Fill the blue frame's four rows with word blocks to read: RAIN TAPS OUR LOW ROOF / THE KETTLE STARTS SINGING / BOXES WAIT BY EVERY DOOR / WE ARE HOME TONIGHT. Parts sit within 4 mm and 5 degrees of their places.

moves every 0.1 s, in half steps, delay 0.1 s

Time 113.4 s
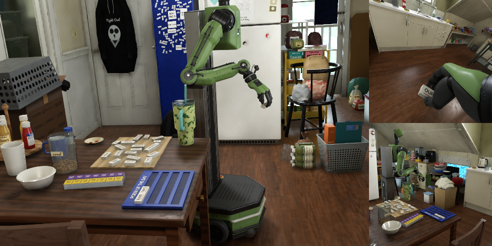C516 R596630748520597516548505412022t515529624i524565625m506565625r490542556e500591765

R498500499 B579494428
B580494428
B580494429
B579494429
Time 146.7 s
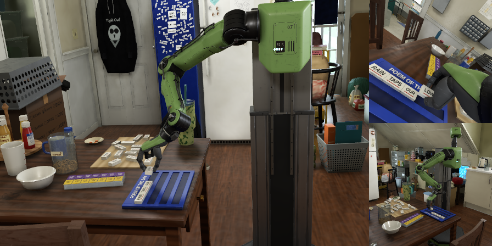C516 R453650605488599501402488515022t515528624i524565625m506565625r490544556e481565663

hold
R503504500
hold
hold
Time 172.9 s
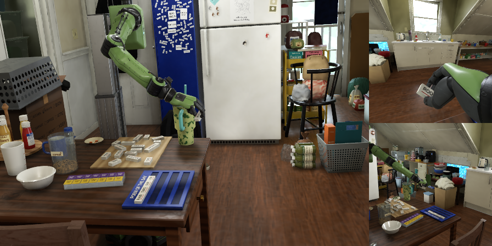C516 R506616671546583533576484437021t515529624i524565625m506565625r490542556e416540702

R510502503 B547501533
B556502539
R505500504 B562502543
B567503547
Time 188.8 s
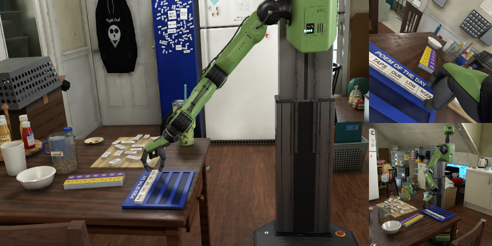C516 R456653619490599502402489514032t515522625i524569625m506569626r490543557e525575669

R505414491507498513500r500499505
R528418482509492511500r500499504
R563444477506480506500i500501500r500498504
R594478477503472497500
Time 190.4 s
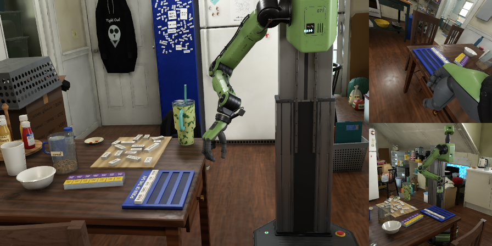C516 R523645613514598486410507457031t515524625i524570625m506569626r490540566e535575703

R611488515480484478500
R608480515477484478500
R605472518477486478500
R602462518476488479500
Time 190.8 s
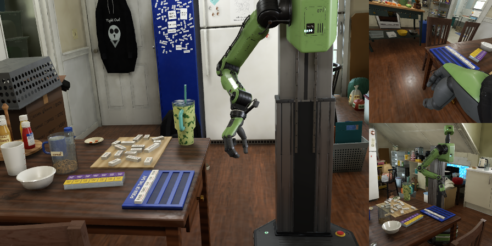C516 R546642615531592475417513445031t515524625i524570625m506569626r490540566e545575713

R599454518474490478500
R585450515474492481500
R565454513478496485500
R540468510484498490500
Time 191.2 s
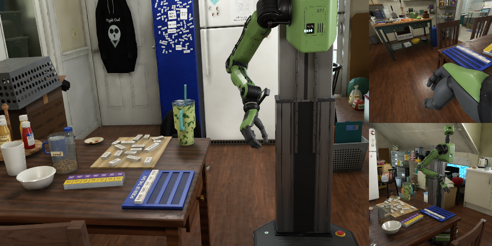C516 R566633618545581463423514437031t515524625i524570625m506569626r490540566e556572723

R516484507
hold
hold
R499500501500500500500
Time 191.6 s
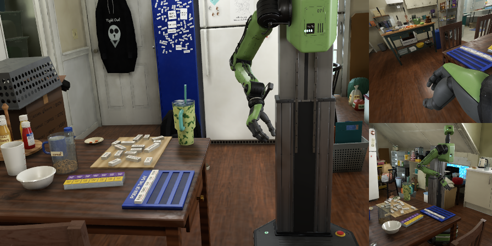C516 R571628619549576458425513435031t515524625i524570625m506569626r490540566e560570727

B499500502
B495500505
B488500511
B481500518
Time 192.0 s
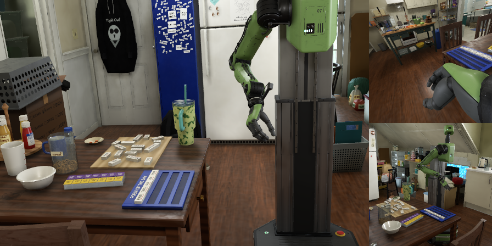C516 R572629619550576458425513435031t515524625i524570625m506569626r490540566e560570727

R501500504 B475499526
B469499533
B463499537
B458498541
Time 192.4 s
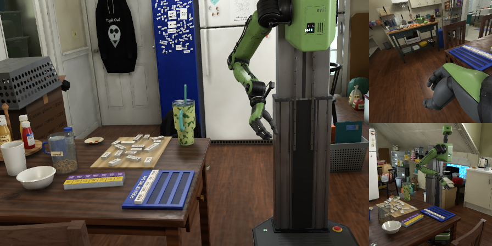C516 R577629627552576462430513430031t515524625i524570625m506569626r490540566e557570735

B453498547
B448497552
B443497555
B438496560
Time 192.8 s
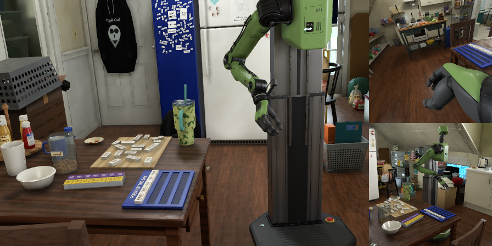C516 R585629638556576468438513422031t515524625i524570625m506569626r490540566e554570742

B434496562
B431495565
B428495567
R500500500 B426495569
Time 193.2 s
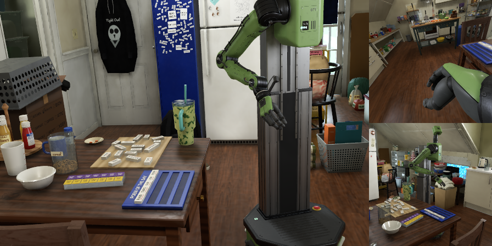C516 R596629661562576480455513412031t515524625i524570625m506569626r490540566e542570758

B424494570
B423494572
B422494572
B422494570
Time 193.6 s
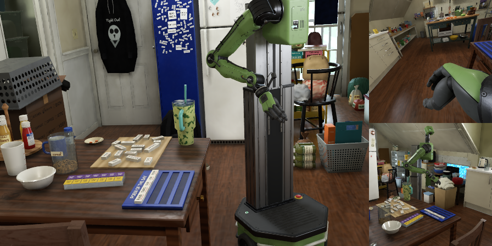C516 R601629682564576491472513405031t515524625i524570625m506569626r490540566e533570767

B422494572
B423494571
B425494569
B426495567
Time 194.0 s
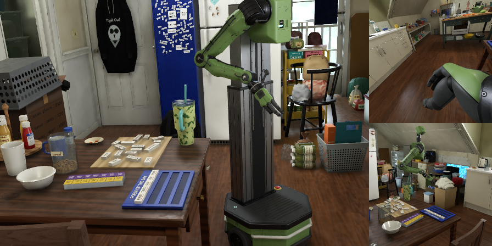C516 R602629709565576505492513401031t515524625i524570625m506569626r490540566e518570777

B428495565
B431495563
B435495561
B439496556
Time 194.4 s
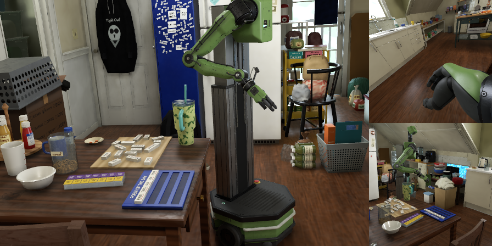C516 R598629733563576517512513402031t515524625i524570625m506569626r490540566e502570784

B443496551
B448497546
B452497542
B457498536
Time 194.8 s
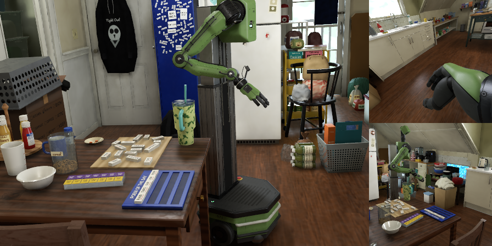C516 R591629752559576527527513405031t515524625i524570625m506569626r490540566e488570786

B463498531
R501500498 B469499524
B475499519
B481499512
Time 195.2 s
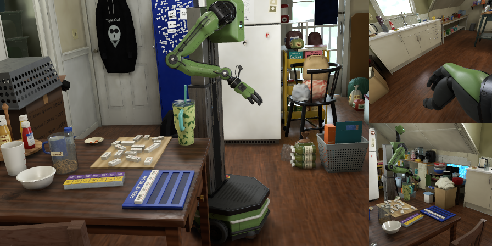C516 R585629763556576533538513408031t515524625i524570625m506569626r490540566e479570787

B488499509
B494499504
hold
hold
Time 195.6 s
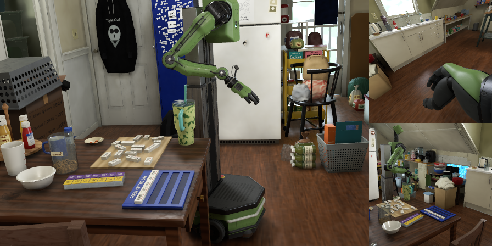C516 R582628767555576535540513409031t515524625i524570625m506569626r490540566e475570787

hold
hold
hold
hold
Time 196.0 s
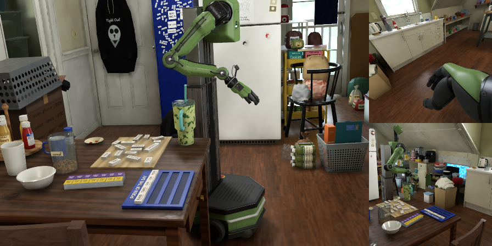C516 R582629767555576535540513409031t515524625i524570625m506569626r490540566e475570787

R500500500
hold
hold
B499500501
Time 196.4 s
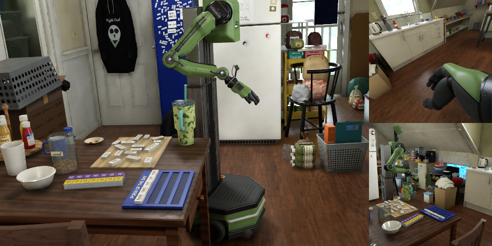C516 R582629767555576535540513409031t515524625i524570625m506569626r490540566e475570787

B492500507
B480500516
B466499524
B455499528
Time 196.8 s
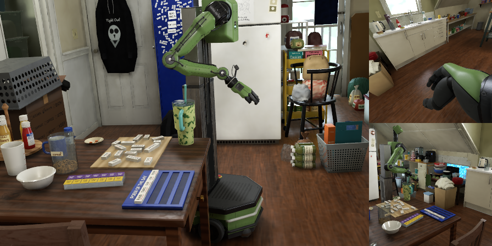C516 R581629770553576538544513411031t515524625i524570625m506569626r490540566e474570786

B446499535
B439499542
B434498549
R502500501 B432498553
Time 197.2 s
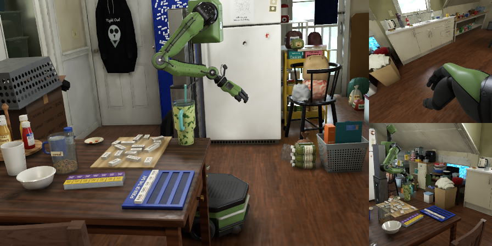C516 R565629786547576545556513418031t515524625i524570625m506569626r490540566e456570786

B432498554
B436498551
B442499548
B450499541
